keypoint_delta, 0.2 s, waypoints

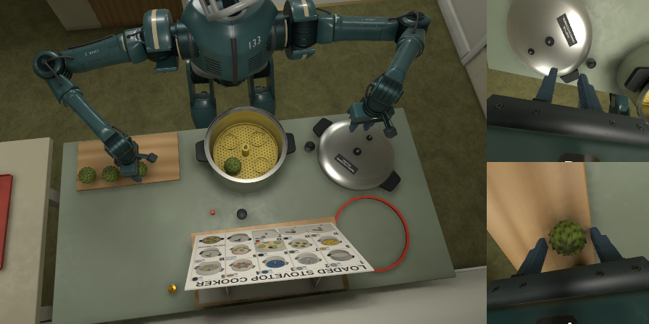R -359 1132 380, 0 100 0, 12 0 -99, 71. L 363 938 451, 0 100 0, -99 0 -13, 34. Base. Camera 1962, 1 94 34, 100 -1 0

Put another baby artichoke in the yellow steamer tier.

R500509500500500500500500500 L500500500 B500500500
